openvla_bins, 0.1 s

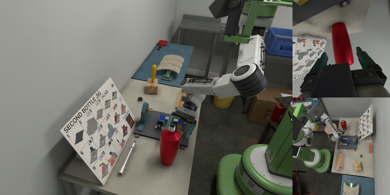R 142 159 966, -49 78 -39, 85 33 -42, 94. Base. Camera 797, 4 -82 -57

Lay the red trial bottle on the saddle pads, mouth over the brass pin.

124 135 124 128 128 128 255 128 128 128
